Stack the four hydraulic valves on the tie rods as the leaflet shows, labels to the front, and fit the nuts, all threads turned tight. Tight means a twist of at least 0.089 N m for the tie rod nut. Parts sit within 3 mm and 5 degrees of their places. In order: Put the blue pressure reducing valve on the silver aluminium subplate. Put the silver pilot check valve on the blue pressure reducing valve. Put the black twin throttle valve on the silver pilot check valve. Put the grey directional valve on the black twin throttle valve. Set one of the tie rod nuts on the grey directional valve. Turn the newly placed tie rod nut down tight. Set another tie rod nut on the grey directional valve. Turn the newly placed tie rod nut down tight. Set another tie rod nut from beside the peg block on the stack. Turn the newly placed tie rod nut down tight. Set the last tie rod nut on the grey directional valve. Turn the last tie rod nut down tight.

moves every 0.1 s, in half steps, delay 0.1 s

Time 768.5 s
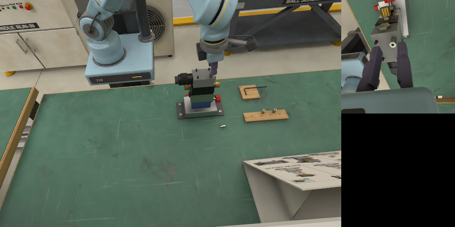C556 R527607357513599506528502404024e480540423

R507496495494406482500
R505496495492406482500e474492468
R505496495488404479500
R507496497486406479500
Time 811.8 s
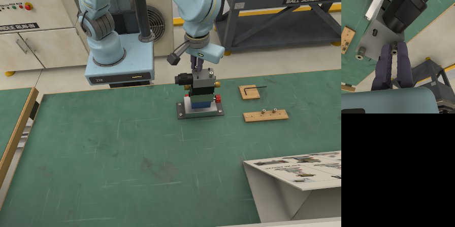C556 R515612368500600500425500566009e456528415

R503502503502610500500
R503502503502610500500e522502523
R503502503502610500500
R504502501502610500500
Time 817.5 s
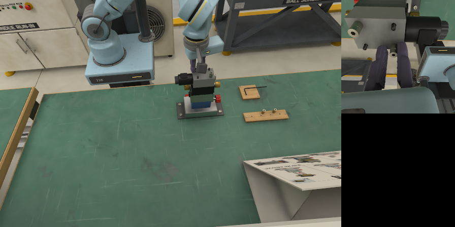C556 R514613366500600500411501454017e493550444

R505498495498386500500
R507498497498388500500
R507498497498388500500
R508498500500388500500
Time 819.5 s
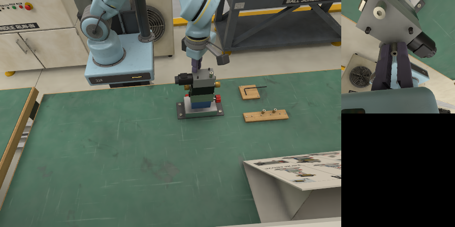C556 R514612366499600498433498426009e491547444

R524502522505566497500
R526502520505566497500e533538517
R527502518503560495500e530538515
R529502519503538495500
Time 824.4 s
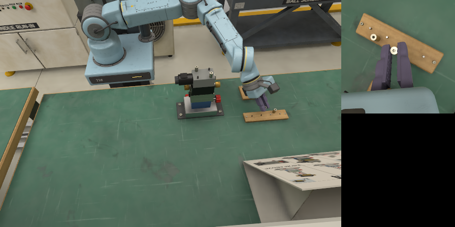C556 R577649354547572448427499432009e517599452

R450418503507466514500
R442422504509460516500
R438420505509456514500
R436422504508456512500e455400462
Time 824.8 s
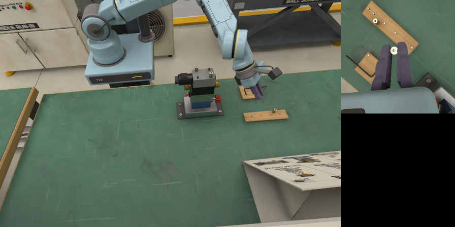C556 R565631354551579467449497414009e510576446

R438422505506454510500e449406460
R438422505507454508500e442408455
R436420504507454504500e435412451
R433420506506454501500e431420452
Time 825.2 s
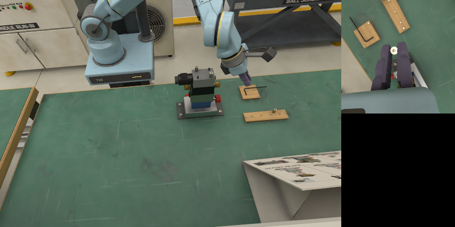C556 R550612356555583491485499401009e497555437

R429426505506454499500e428426454
R421434505505454495500e425432449
R413452505506450491500
R407472506505444489500
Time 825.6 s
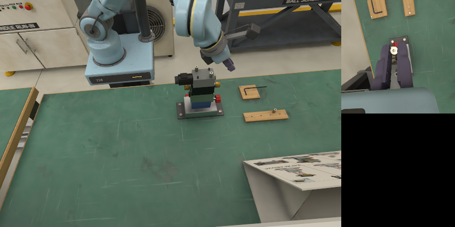C556 R535600357558581512516502401009e481541427

R407498504505446485500
R417522504506452483500
R446540505503460484500
R477544503503472486500
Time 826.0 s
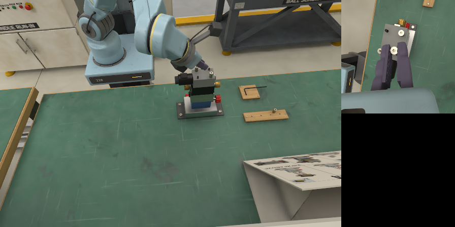C556 R518605358559572537552500415009e469536414

R495532503502484492500
hold
hold
hold
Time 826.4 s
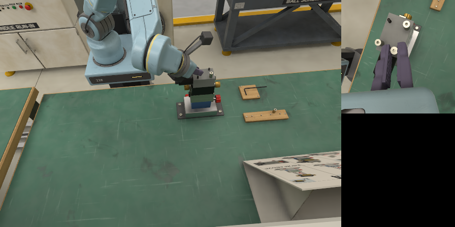C556 R517607359559570540556500417009e469538411

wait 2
R502508500
R502514500
R502514500
R500510500
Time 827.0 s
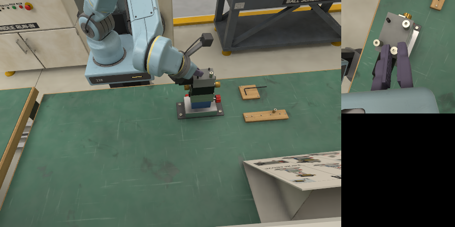C556 R518609359559570540556500417009e470539410

R498508500
R500508500
R500506500
hold
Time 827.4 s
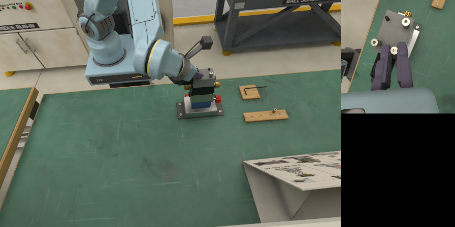C556 R517611359559570540556500417009e471539410

hold
R500506498500500502510
R503506497497494503506
R504506499487464513500e517516489
R502502502474430525500
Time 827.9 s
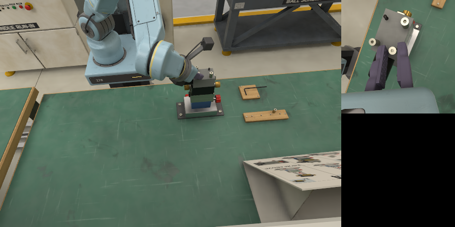C556 R518611358551574543565499424016e472541409

R501502504463412527500
R499502504458408524500
R499500506454410514500
R501500504451408508500e511488543
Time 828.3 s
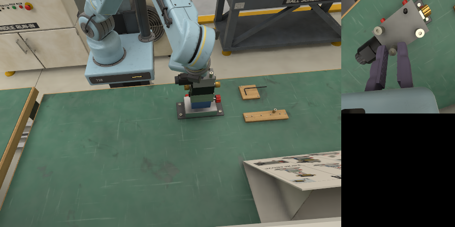C556 R518612359508593537598499482016e475543409

R499498504451408500500
R499500504455408492500
R497498505464406488500
R497498505474404486500
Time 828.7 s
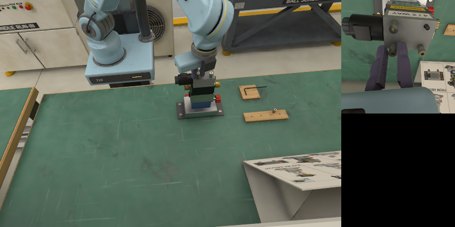C556 R517612360497600506586499551016e472536419

R497498505488400491500
R493498503495396497500e475486494
R493500503498396500500
R493500503498396500500
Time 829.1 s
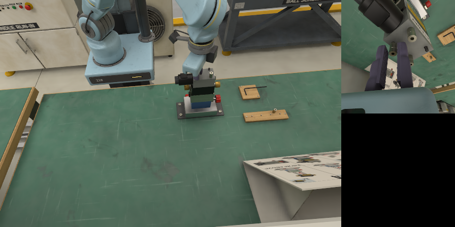C556 R516612361500600500516500599016e465532418

R492500498498398500500
R494500499500402500484
R498500498500436500500
R501500496
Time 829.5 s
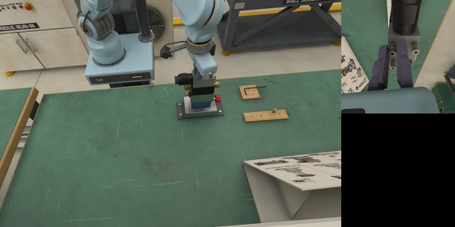C556 R515612360500600500459500591010e461531414

R500500500500498500500
hold
hold
R503500503500546500500
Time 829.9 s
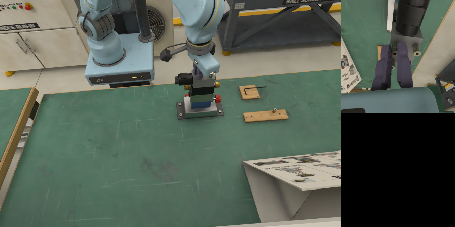C556 R515612360500600500459500591009e461531414

R505500503502592500500e522504521
R506500501502606500500
R506500501502608500500
R506500499500610500500
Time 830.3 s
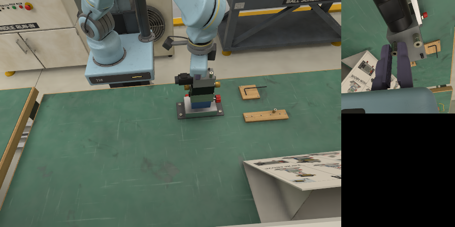C556 R516612360500600500542500591009e466532418

R506500499500610500500
R505500497502614498500e530512523
R505500497502614498500
R503502497502614500500
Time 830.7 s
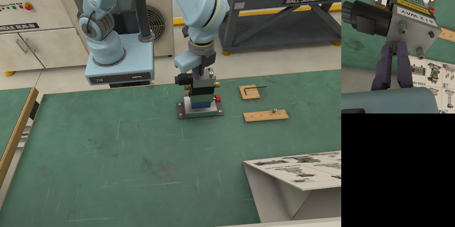C556 R517612360500600500593500538009e472535423

R503502497502614500500
R501502496502612500500
R501502496502612498500e536520522
R499502496502614498500
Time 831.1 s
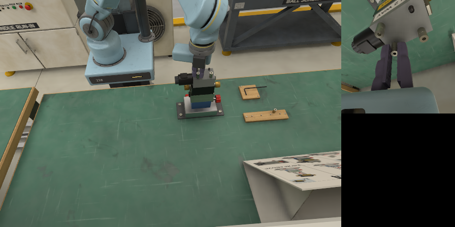C556 R517612359500600500589500454009e478538427

R498502498500612500500
R497502497500612500500
R496502499502614500500e540534523
R496504499502614500500
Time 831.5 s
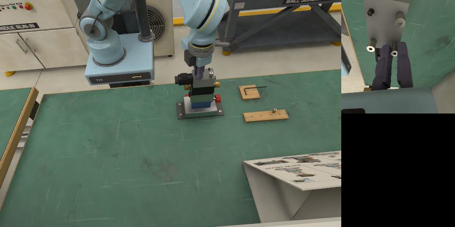C556 R516612358500600500523500403009e486544432

R496504501500612500500
R496504501500614500500
R495504503502614500500e545550520
R495504503502612500500
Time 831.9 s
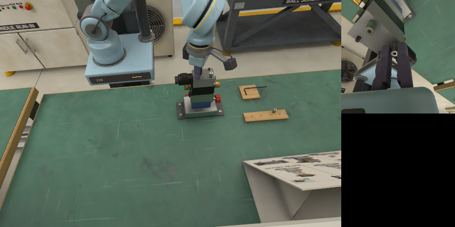C556 R515611358500600500441500420009e495553437

R497504503500610500500
R496504501500574500500
R496504499500526500510
R497504497500466500506
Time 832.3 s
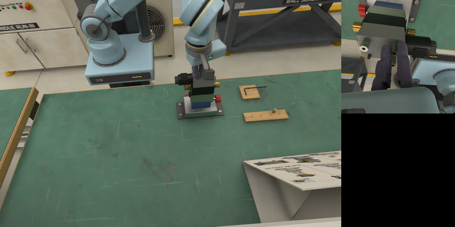C556 R515611359500600500408500462010e501560439

R499504494500412500500
R502500492500386500500
R505498495498382500500
R507498497498382500500e459456481
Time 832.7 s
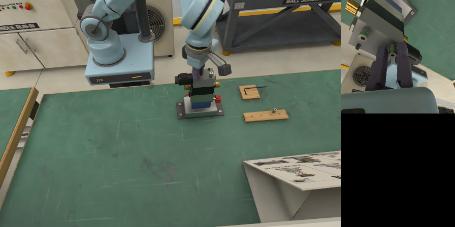C556 R515612357500600500460500408015e493550435

R506498499500384500500
R508500500500382500500
R508498502498384500500
R507498504498384500500e465474480
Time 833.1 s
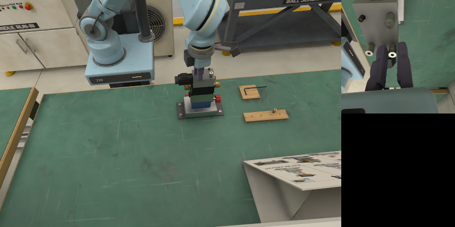C556 R517612358500600500555500417015e484542430

R507498506500382500500e468476479
R505500507500382500500e466476478
R503500507498384500500
R500500508498384500500
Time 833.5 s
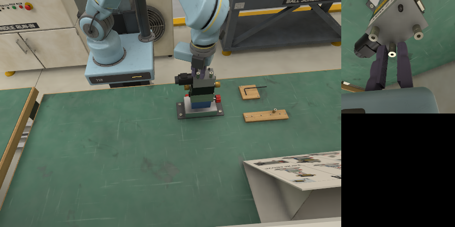C556 R518612359500600500598500480015e476537425

R500498508498382500500
R498498508498384502500
R496500507500388502500e475490484
R495500505500388500500e477490485
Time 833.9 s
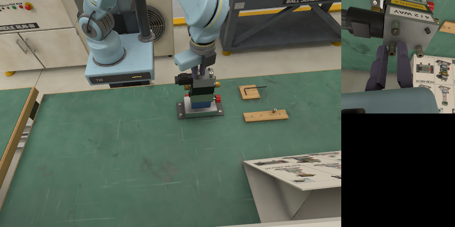C556 R517612361500600500570500571015e469534421

R493500505498388500500
R493500505498388500500
R493500503498388500500
R492500498500390500500
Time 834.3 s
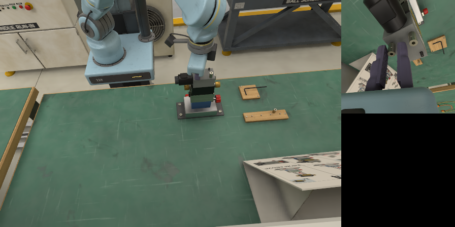C556 R516612361500600500503500600015e463531417

R492498498500392500500
R495500497498410500485e486498489
R499500496498452500500
R503500497
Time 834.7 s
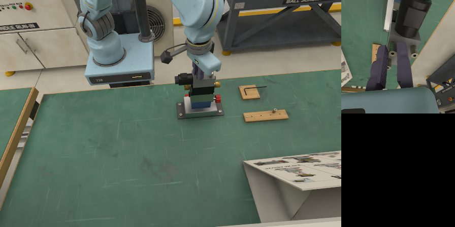C556 R515612360500600500444501583011e460531414

hold
hold
hold
hold
R502500502502546500500
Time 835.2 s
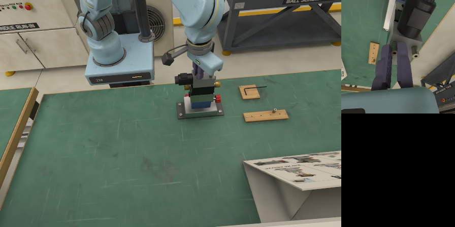C556 R515612360500600500444500583009e460531414

R503500503502590500500
R506500501502606500500
R506500501502610500500
R504500501502612500500e528508522
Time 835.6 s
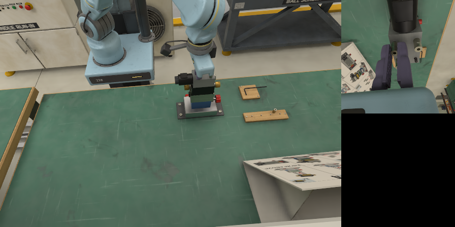C556 R516612360500600500505500600009e464532417

R504502499502612500500
R504502499502612500500
R504502499502612500500
R502502498502614500500
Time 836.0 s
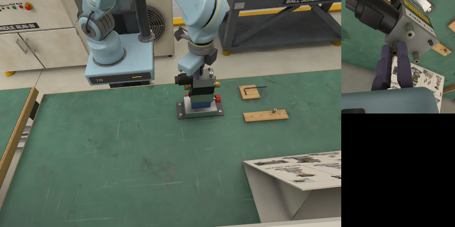C556 R517612360500600500579500562009e470534421

R503502497502614500500e534516522
R501502496502618500500
R501502496502618498500
R500502498502618498500
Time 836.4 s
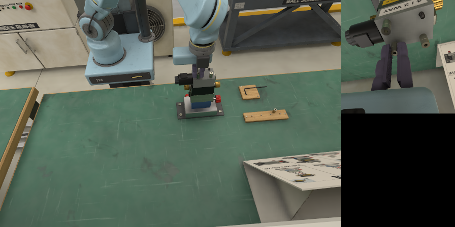C556 R517612359500600499598500479009e477537426

R498502498502618500500e540526525
R498504498502618500500
R498504500502618498500
R496504499500618498500
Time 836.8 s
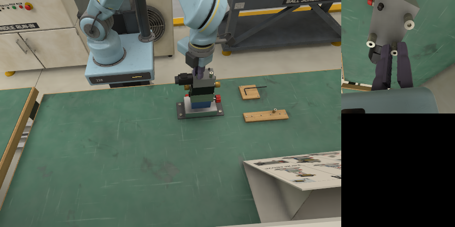C556 R516612358500600500534500406009e485543431

R496504499500616500500e545540526
R496504501502616500500
R498504502502618500500
R498504502500616500500
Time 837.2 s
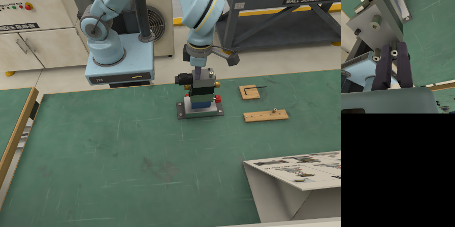C556 R515612358500600500458500409009e494552436

R497504503500618500500
R498504502500592500500
R496504499500542500500e520528504
R497504495500484500510
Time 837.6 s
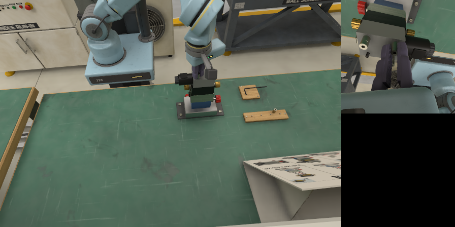C556 R515611359500600500408500462009e501560439

R497504493500426500506
R502504492500392500500
R505500495498382500500
R507498495498382500500
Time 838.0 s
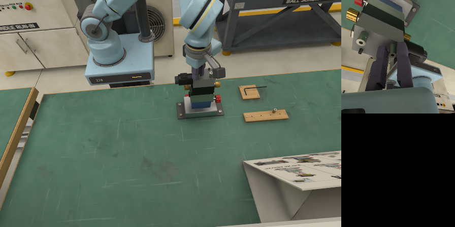C556 R515612357500600500453500412015e494551435

R507498497498382500500
R508498500498382500500e462464477
R508498502500382500500e466470478
R507500504500382502500
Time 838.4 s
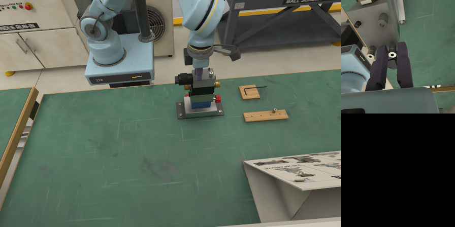C556 R517612357500600500530500405015e485543430

R505498505498384500500
R505498507498384500500
R503498507500382500500
R503500507500384500500
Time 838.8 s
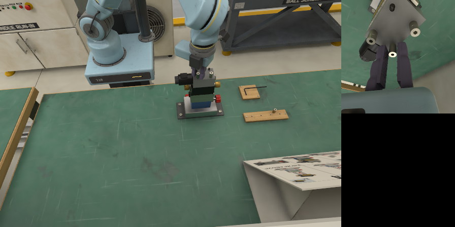C556 R518612358500600500593500463015e476537425

R500500508498382500500e471486483
R498500508498384500500e474488486
R498500508498386502500
R495498505498388500500
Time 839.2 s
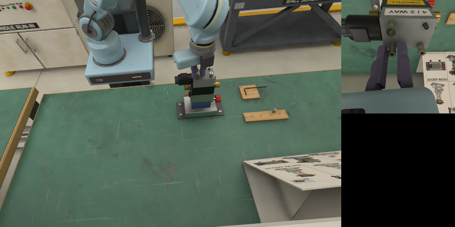C556 R518612360500600500587500549015e470534421

R493500505500390500500
R493500505498388500500
R493500503498388500500
R492498500498388500500e479494485
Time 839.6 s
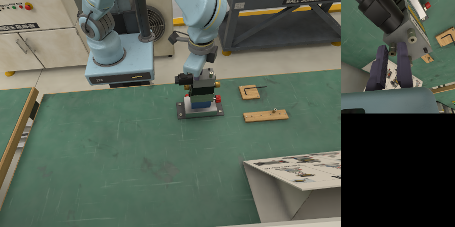C556 R516612361500600500510500600015e463532417

R492500498498392502500
R494500499500400502485
R497500495500438500500
R501500494500480498500
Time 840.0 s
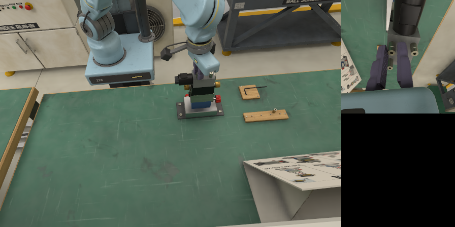C556 R515612360500600500447500585011e460531413

hold
hold
R502500500500546500500
R504500501502592500500
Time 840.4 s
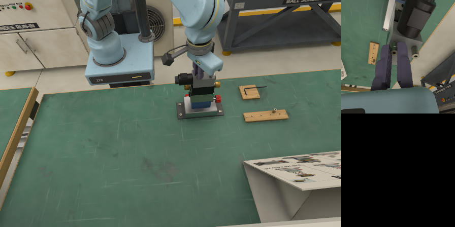C556 R515612360500600500447500585009e461531414

R504500501502608500500
R504500501502610500500e526506522
R504502501502612500500
R504502499502612500500
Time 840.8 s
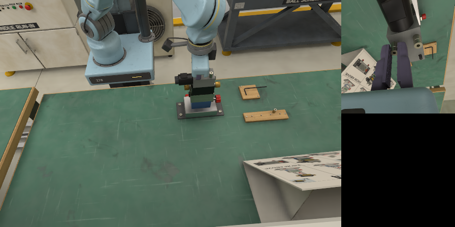C556 R516612360500600500537500593009e466532418

R504502499502610500500
R502502498502612500500e530512521
R502502498502614500500
R502502498502616500500
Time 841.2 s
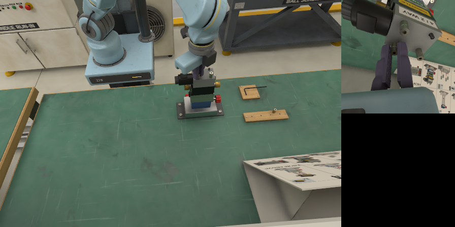C556 R517612359500600499590500544009e471535422

R500502498502618498500
R500502498502616498500e534518522
R498502498502616498500
R498504498502618500500
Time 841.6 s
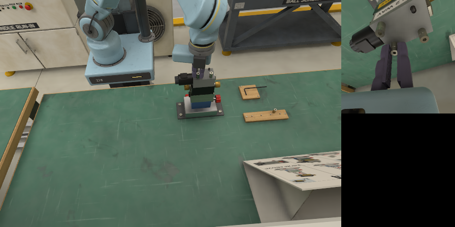C556 R517612358500600499591500458009e478538427

R498504498502618498500
R498504500502616498500e542532524
R498504500502618498500
R498504502502620500500
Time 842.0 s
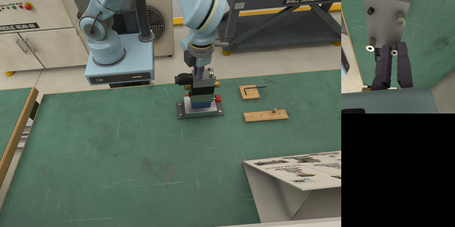C556 R516612358500600500524500403009e487545432

R498504502502618500500
R498504502500616500500e546548522
R498504502500616500500
R497506503500618500500
